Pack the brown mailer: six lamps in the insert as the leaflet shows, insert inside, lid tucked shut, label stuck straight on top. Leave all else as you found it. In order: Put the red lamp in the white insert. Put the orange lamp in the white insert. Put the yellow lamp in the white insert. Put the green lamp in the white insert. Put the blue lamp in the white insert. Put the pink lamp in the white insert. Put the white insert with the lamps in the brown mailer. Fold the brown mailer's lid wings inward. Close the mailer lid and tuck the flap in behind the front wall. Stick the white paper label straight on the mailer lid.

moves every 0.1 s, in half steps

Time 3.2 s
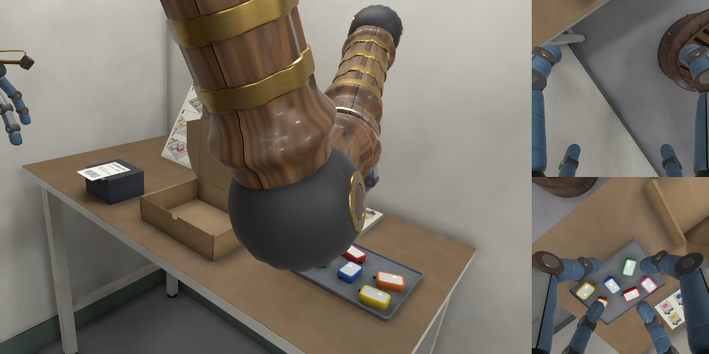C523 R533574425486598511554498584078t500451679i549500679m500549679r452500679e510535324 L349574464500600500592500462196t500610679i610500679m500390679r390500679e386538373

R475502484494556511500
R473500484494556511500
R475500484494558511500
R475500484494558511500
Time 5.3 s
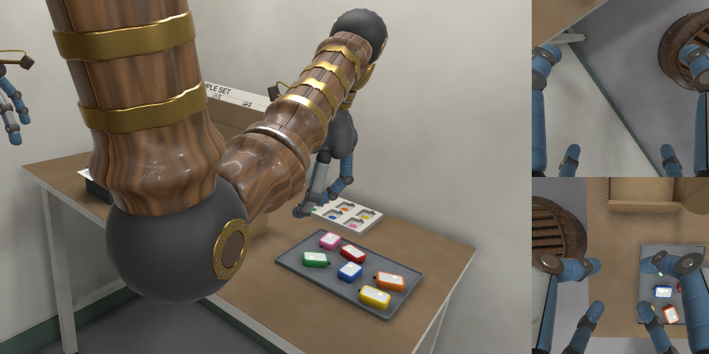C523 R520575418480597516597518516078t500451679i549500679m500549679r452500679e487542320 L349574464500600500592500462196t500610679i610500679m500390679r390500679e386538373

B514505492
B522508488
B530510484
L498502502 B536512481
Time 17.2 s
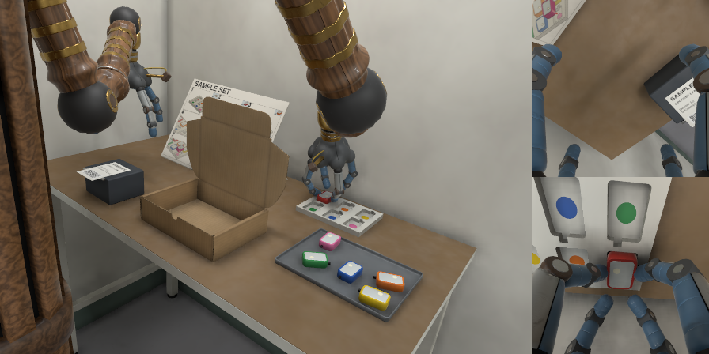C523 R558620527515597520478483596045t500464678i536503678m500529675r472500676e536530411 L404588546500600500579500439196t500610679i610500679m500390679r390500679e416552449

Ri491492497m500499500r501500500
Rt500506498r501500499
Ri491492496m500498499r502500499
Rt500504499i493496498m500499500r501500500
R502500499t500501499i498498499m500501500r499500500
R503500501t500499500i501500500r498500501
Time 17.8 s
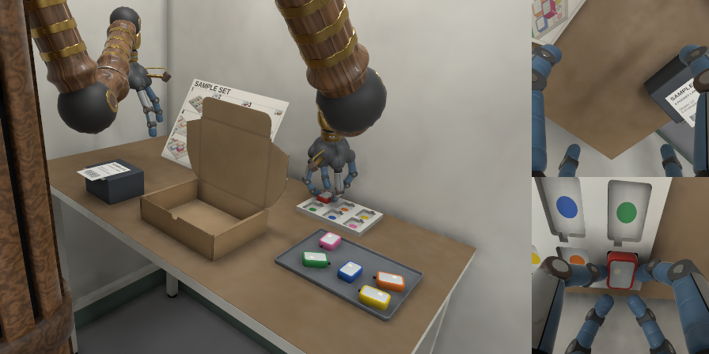C523 R559620527515597520478484596045t500464678i536503678m500528675r473500675e536529411 L404588546500600500579500439196t500610679i610500679m500390679r390500679e416552449

R503500501t500498500i501499500m500503500r497500500
R501500502t500499500m500501500r499500500
R501500502t500499500i501499500m500502500r498500500
R503498501t500497500i503499500m500503500r497500500
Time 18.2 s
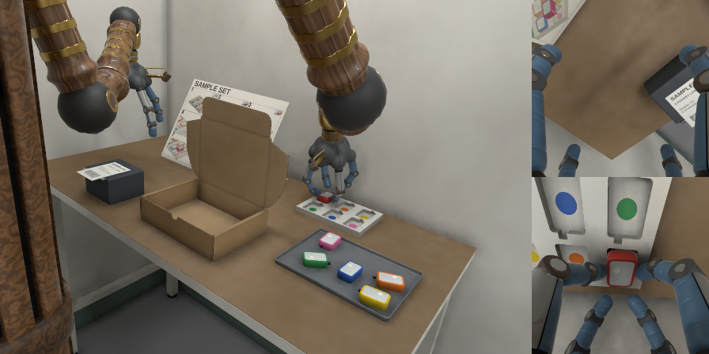C523 R559620528515597520478483596049t500462678i538503678m500530675r470500675e536529412 L404588546500600500579500439196t500610679i610500679m500390679r390500679e416552449

Rt500493501i507498501m500510502r489500502
R499494498t500491501i508498501m500512503r488500503e507492506
R498486496t500491501i509497501m500510503r489500503
R499476494500498500500t500494501i507498501m500508502r492500502
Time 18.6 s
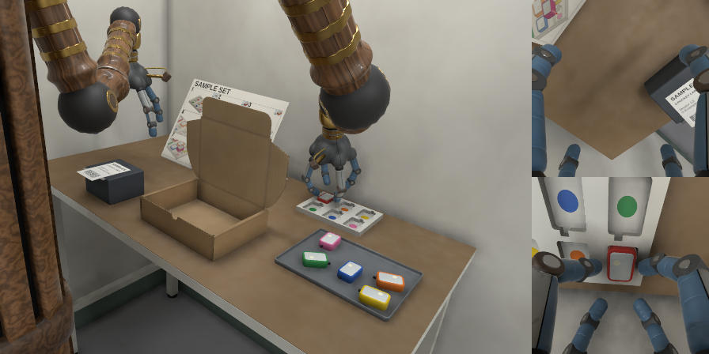C523 R559618528515597520478483596070t500452679i547500679m500542678r458500678e538528412 L404588547500600500579500439196t500610679i610500679m500390679r390500679e416552449

R502466479498492501500i504499500m500508501r492500501
R504462459496484500500
R507474433494470501500
R509486413492454501500t500501500
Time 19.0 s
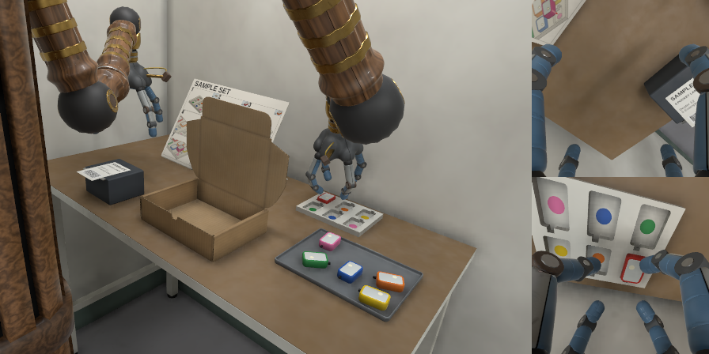C523 R561612517512597520461486591078t500451679i549500679m500548679r452500679e541531402 L404588547500600500579500439196t500610679i610500679m500390679r390500679e416552449

R511492403490446502500e528510420
R512498400490442502500
R512500400491440504500
R511500401491440504500
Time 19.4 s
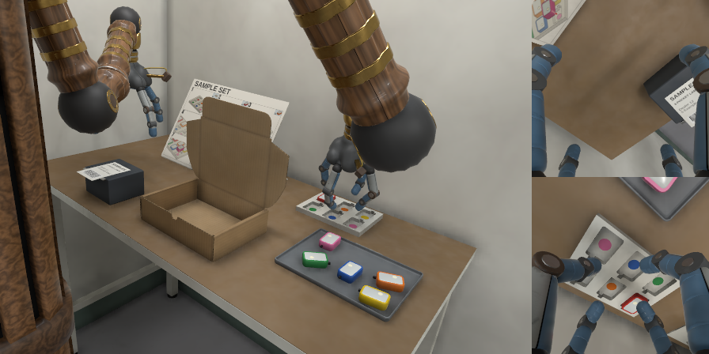C523 R563611496503598517426490566077t500452679i549500679m500549679r451500679e545534382 L405588546500600500579500439196t500610679i610500679m500390679r390500679e416552449

R511498401492440506500
R511498401494440505500e529484428
R511498401496440506500
R512500398496440506500
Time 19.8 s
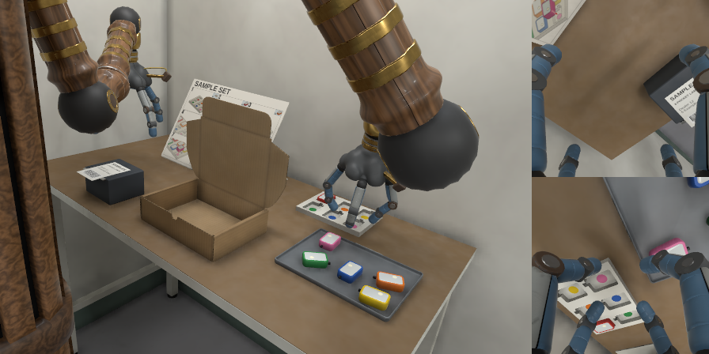C523 R565611474493599514404490527077t500452679i549500679m500549679r451500679e550532364 L405588546500600500579500439196t500610679i610500679m500390679r390500679e416552449

R512500398499440507500
R511498401500438509500
R511498401501438508500
R511498401504440509500
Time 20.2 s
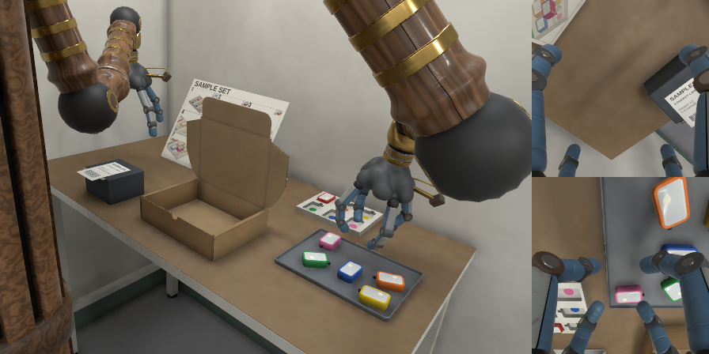C523 R568611452483598510403486481077t500452679i549500679m500549679r451500679e554527347 L405588546500600500579500439196t500610679i610500679m500390679r390500679e416552449

R511500403504444509500
R509498408504450509500
R508498420503464507500
R507498431502476504500
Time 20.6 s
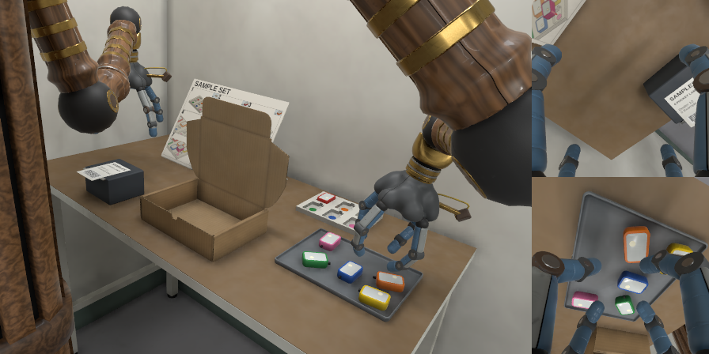C523 R570611434476597507415483450077t500452679i549500679m500549679r451500679e556520333 L405588546500600500579500439196t500610679i610500679m500390679r390500679e416552449

R504498450501488502500
R502498471
R499500487
R498498496
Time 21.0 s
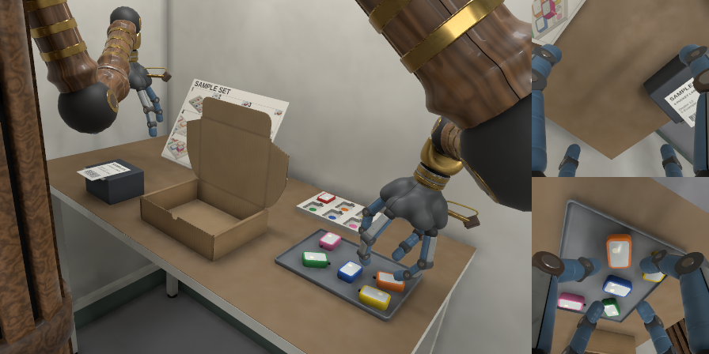C523 R571611428475597507417482447077t500452679i549500679m500549679r451500679e555519327 L405588546500600500579500439196t500610679i610500679m500390679r390500679e416552449

hold
hold
hold
hold
R496510500500498500500
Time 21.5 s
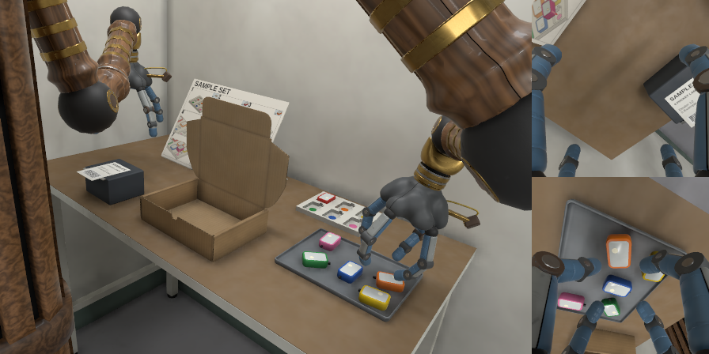C523 R571611428475597506417482447077t500452679i549500679m500549679r451500679e555519327 L405588546500600500579500439196t500610679i610500679m500390679r390500679e416552449

R496524502
R497536503500498500500
R498540501500498500500
R498530501
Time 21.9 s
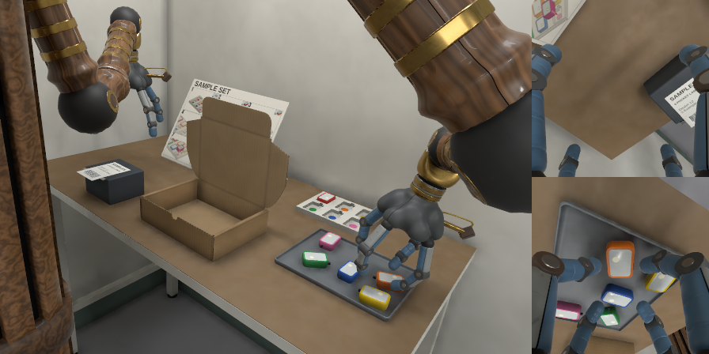C523 R571619428474596506418481446077t500452679i549500679m500549679r451500679e555521330 L405588546500600500579500439196t500610679i610500679m500390679r390500679e416552449

R497516499
R497506499
hold
hold
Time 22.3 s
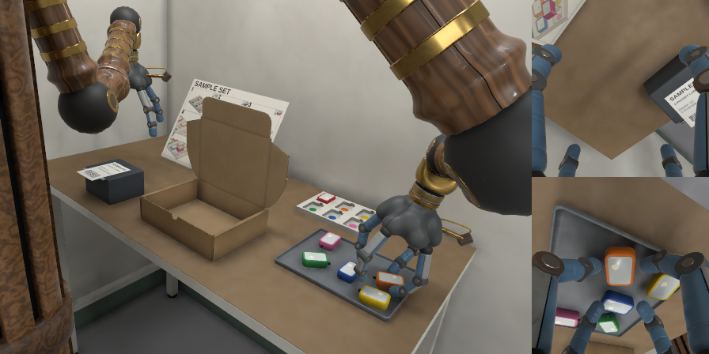C523 R571621428474597506418482446077t500452679i549500679m500549679r451500679e554522331 L405588546500600500579500439196t500610679i610500679m500390679r390500679e416552449

Rt500506500i495500500m500495500r506500500
Rt500511500i489500500m500489500r511500500
Rt500507500i488500500m500489500r511500500
Rt500505500i495500500m500495500r505500500
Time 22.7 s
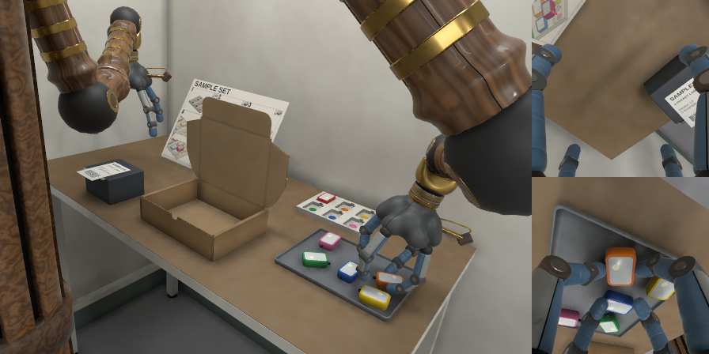C523 R571621428475597506418482446059t500460679i540500679m500539679r461500679e554522331 L405588546500600500579500439196t500610679i610500679m500390679r390500679e416552449

Rt500501500
Rt500504498i497500498m500497498r504500498
Rt500507497i491500496m500492496r509500496
Rt500508497i488500496m500490496r511500496
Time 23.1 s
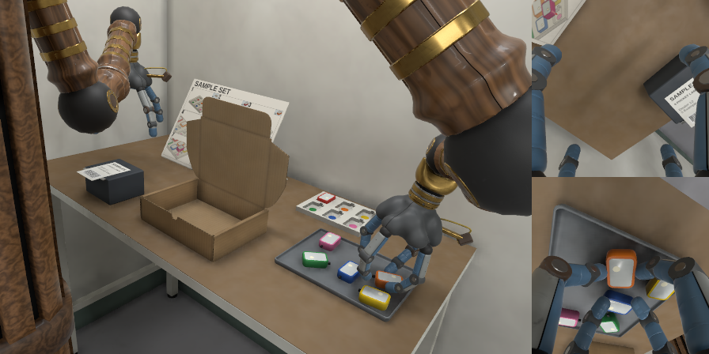C523 R571621428475597506418482446051t500464678i538502677m500534676r467500676e554522331 L405588546500600500579500439196t500610679i610500679m500390679r390500679e416552449

R497490499i490498497
R497478499t500506498i491496497m500495499
R497468499t500506498i492494497r502500499
R497466499i492493497
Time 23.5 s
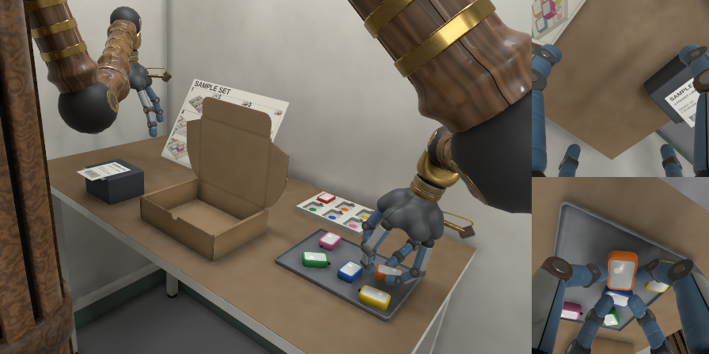C523 R570616428475597506418482446044t500465678i536504677m500528675r473500675e555520329 L405588546500600500579500439196t500610679i610500679m500390679r390500679e416552449

R497474499
R498488501
R498496501i493493498m500501501r499500501
Rt500505498
